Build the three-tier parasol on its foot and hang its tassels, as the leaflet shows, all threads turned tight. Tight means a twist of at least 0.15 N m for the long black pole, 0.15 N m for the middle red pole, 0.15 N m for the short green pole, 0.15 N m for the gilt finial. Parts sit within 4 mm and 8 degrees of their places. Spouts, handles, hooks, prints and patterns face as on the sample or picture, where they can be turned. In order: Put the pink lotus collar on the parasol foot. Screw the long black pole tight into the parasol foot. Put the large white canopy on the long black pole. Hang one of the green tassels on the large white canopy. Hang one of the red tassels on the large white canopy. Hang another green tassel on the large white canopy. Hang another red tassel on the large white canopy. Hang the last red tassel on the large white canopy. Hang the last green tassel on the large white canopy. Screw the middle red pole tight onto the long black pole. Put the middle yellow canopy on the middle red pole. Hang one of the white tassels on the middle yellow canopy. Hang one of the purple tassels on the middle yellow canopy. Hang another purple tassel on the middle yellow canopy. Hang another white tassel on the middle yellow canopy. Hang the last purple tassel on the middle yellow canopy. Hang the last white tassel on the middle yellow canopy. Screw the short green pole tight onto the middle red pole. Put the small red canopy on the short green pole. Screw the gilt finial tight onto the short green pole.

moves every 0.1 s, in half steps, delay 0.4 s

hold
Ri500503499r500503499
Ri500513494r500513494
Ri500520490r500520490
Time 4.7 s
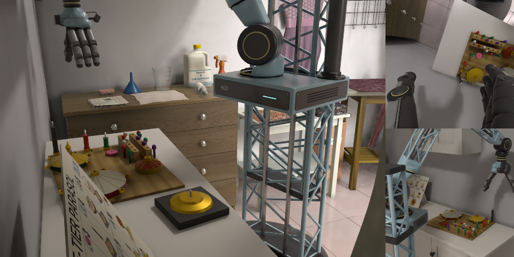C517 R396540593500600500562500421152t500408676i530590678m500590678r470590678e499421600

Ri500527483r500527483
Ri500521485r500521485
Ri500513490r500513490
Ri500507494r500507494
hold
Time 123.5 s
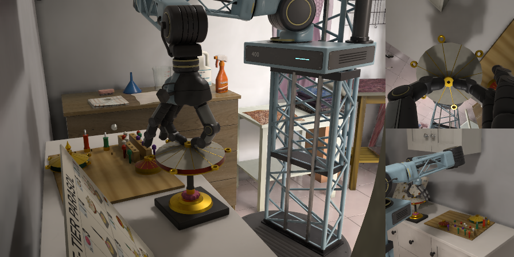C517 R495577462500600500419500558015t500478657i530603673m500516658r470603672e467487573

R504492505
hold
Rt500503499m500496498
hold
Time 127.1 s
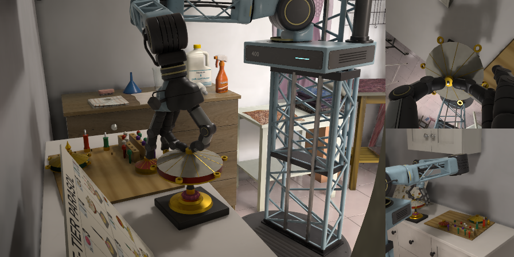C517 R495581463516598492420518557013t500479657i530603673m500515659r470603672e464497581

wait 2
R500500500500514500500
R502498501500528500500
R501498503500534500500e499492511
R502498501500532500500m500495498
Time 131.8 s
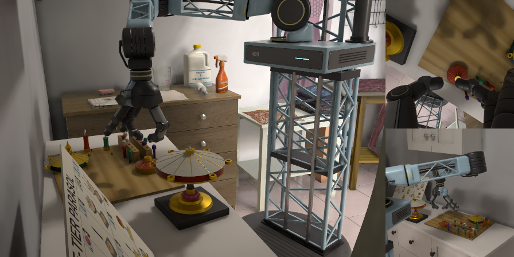C517 R460592515501600500416501555024t500475658i530624658m500522660r470621660e465491626

R463534555500492500500r500501499e510514535
R479532530e505514516
R492526510502498501500e500514500
hold
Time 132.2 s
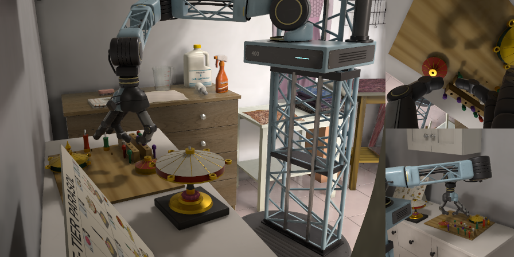C517 R450599530500600500412500548023t500476658i530623658m500522660r470624657e467494637

hold
hold
hold
hold
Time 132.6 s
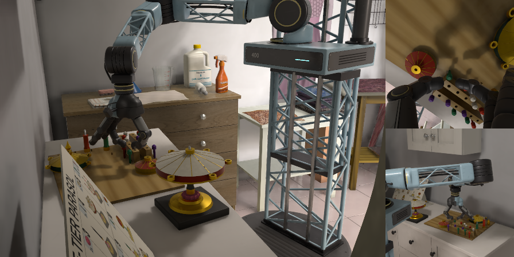C517 R446605536501600500411501546023t500476658i530623658m500522660r470625657e469497642

hold
R501514498
R501528498
R501534498
R501528498
R501518498
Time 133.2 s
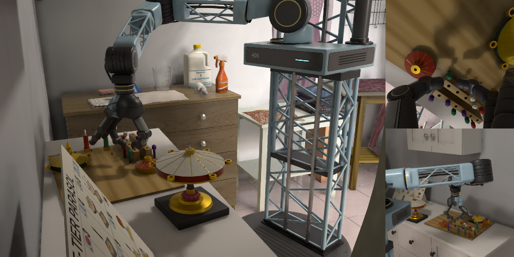C517 R446605536500600500411500546023t500476658i530623658m500522660r470625657e469497642

hold
R500500500
Rt500501500m500498499
Rt500505500m500495499
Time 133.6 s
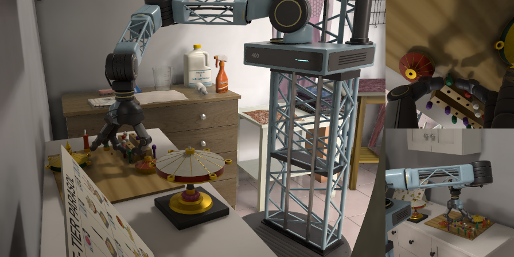C517 R446610535501600500411500546023t500476658i530623658m500522660r470625657e468500641

Rm500495500
Rt500504500m500495500
Rt500503500m500495500
Rt500503500m500495500
Rt500499499i500501499m500499499r500499501
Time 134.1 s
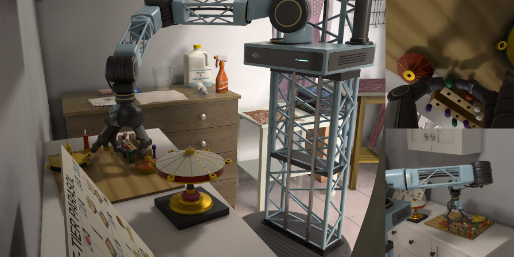C517 R446611535500600500411500546020t500477658i530623658m500520660r470625657e468500640

Rt500500499i500498502m500497498r500494505
Ri500495504r500493506
Rt500503499i500494505m500496498r500492506
Ri500495504r500492506
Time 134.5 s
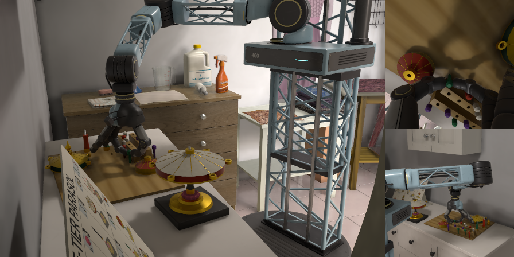C517 R446611535500600500411500546011t500481658i530623658m500515660r470625657e468500640

Rm500497499r500492506
Ri500499500r500492505
Rr500493505
R500498500m500496498r500495503
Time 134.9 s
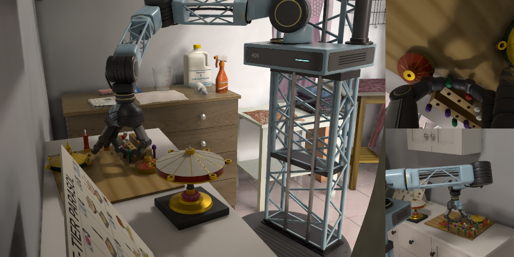C517 R446611535500600500411500546011t500480658i530617664m500515660r470618662e468500640

R500496500
R500490500
R500480500
R500464500
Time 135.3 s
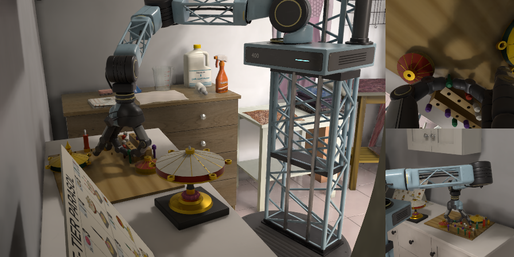C517 R446611535500600500411500546011t500481658i530610669m500515660r470608669e468500640

R500450500e505474512
R508440490500492500500e503470499
R520436472500480500500e499468486
R535442448500470500500e493470467
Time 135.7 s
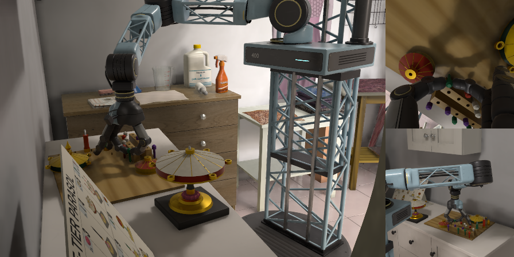C517 R446609535500600500411500546011t500481658i530608670m500515660r470606671e468499641

R547452430500464500500e488478448
R554464422501458498500e484488437
R556468419501456498500e485488428
R557468420500456500500e487488432
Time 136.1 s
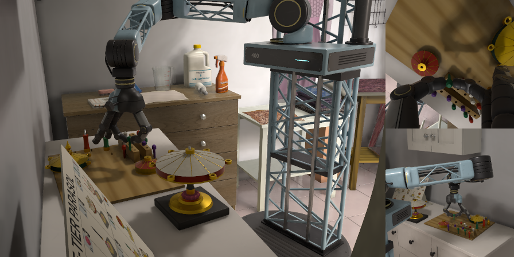C517 R448598533500600500408500540011t500481658i530608670m500515660r470606671e469493641

R557466420500456500500e489488428
R556466419498454499500e491490429
R556466419498454499500e493490425
R556468421500456500500e495494426
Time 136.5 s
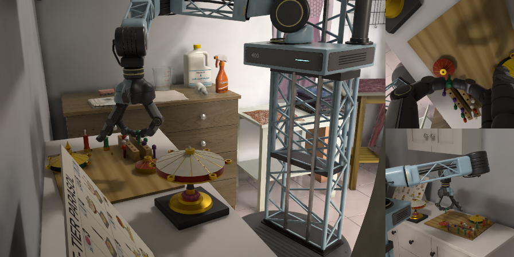C517 R458590518500600500401500513011t500481658i530608670m500515660r470606671e466489629

R556466421500458500500e497492421
R554470422500460500500e500492420
R549472427500464500500e502494426
R540488444498472499500e502504442
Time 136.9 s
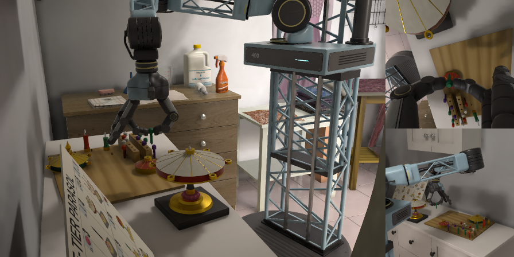C517 R469583502500600500402500481011t500481658i530608670m500515660r470606671e464486614

R522510469498480499500e500512466
R507522490498488499500e499518486
R501514498
hold
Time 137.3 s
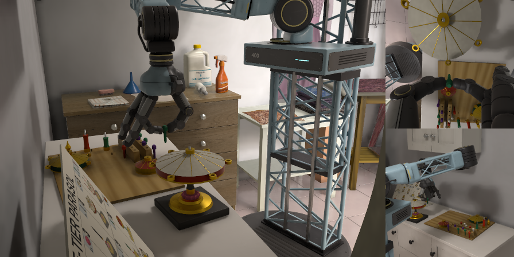C517 R480577486500600501411500454011t500481658i530608670m500515660r470606671e464485598

hold
hold
R500500500502500501500
hold
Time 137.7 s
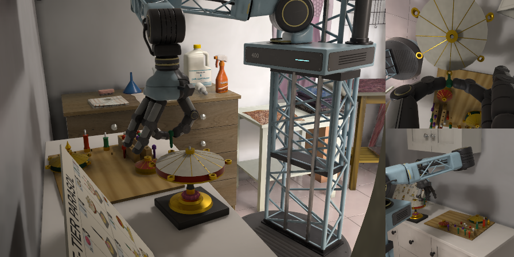C517 R483579482501600500416501445011t500481658i530608670m500515660r470606671e464487593

hold
hold
R499506502
R499512502
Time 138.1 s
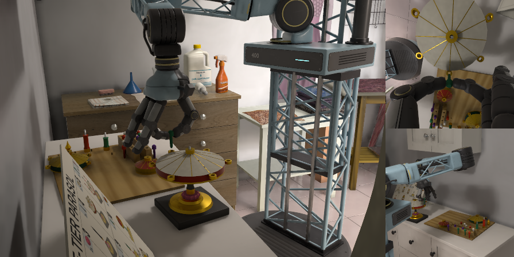C517 R483579482500600500416500445011t500481658i530608670m500515660r470606671e464487593

R499518502
R500520500
R500524500
R500528500
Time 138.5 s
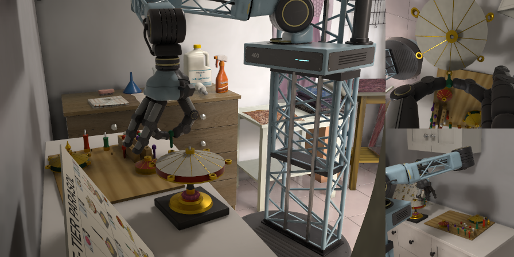C517 R483579482500600501416500445011t500481658i530608670m500515660r470606671e464487593

R500526500
R501522498
hold
hold
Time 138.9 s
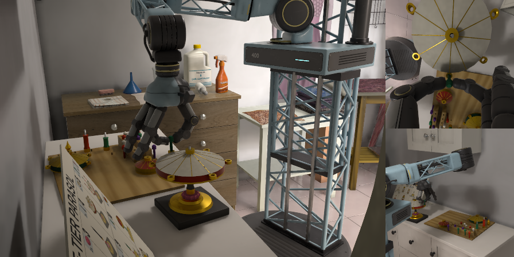C517 R483583482500600501416501445011t500481658i530608670m500515660r470606671e464488592

R499500502
hold
hold
hold
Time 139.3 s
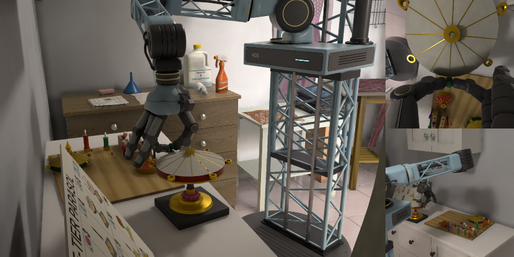C517 R483588482500600501416501445011t500481658i530608670m500515660r470606671e463490591

Ri500505497m500497499
R500500500500498500500t500501500i500502499m500499500
Rt500499500i500499500m500501500
R500500500500500500500
R500500500500502500500t500499500i500498501
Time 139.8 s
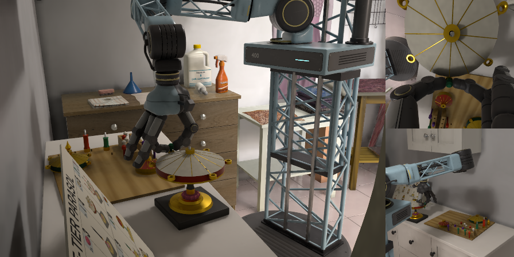C517 R483588482500600501416500445011t500481658i530608670m500515660r470606671e463490592

Rt500498500i500501500m500501500
Rt500496500m500503500
Rt500495500i500505496m500506500r500506496
Rt500497500i500510493r500512492
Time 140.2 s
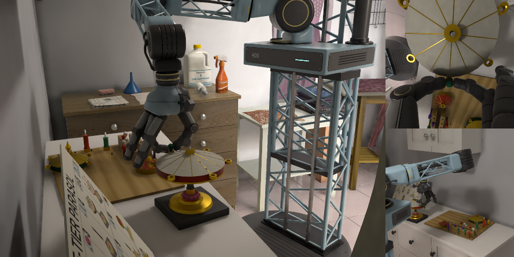C517 R483588482500600501417500445013t500480658i530608670m500516660r470606671e463490592

Rt500499500i500511492r500513491
R502498501i500510492r500511492
R502486501i500506494r500508494
R499470502i500504496r500505496
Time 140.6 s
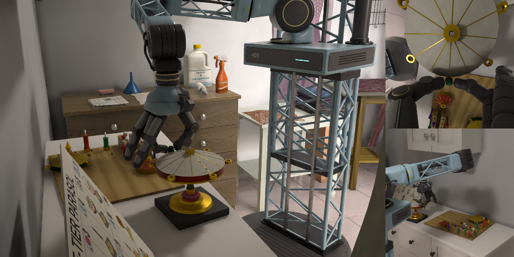C517 R483588482500600501416500445019t500477658i530610669m500519660r470607670e463490592

R489460521i500505496
R475462546500498500500r500501499
R460482574498496499500e497486580
R450506591500494500500e496504598
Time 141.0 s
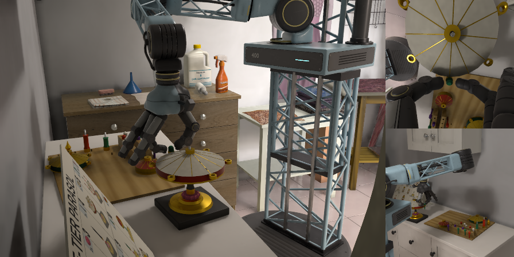C517 R483587482500600501416501445023t500476658i530620661m500522660r470622659e464490592

R445524600500494500500e501510598
R447528601500494500500e507510600
R446524598500496500500e511506597
R447524601500496500500e515508594
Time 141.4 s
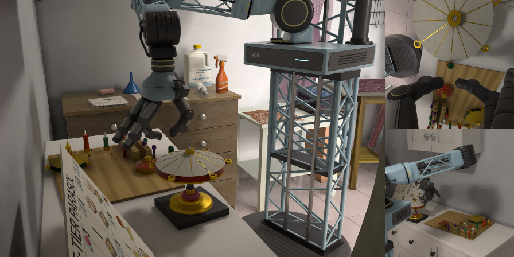C517 R479580490500600500417500444023t500476658i530624658m500522660r470624657e464484601

R447526601502494501500e517508589
R445524600502494501500e521508591
R445524600500494500500e524510586
R445524600500494500500e526506585
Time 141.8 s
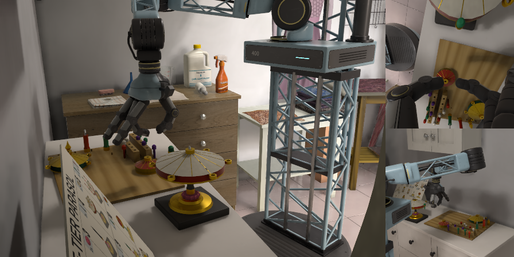C517 R468585510500600500419500441023t500476658i530625657m500522660r470625657e465486622

R448526599e528510579
R448526599502496501500e529510573
R447526601502494501500e531508569
R445524600500494500500e533504568
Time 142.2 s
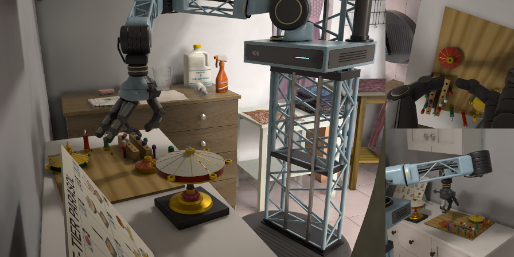C517 R457590531500600500422500437023t500476658i530625657m500522660r470625657e469488641

R448522595500496500500e531508560
R452524588502496501500e527512551
R465528565502496501500e520514538
R480530537e510514519
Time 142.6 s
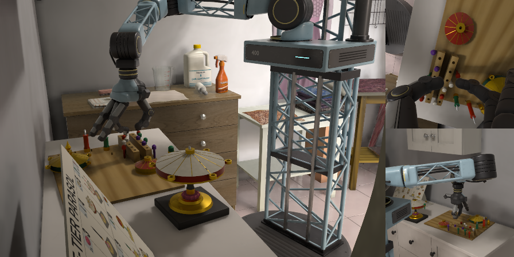C517 R446596551500600500424500435023t500476658i530625657m500522660r470625657e475490657

R493522512e501512503
R499510502
hold
hold
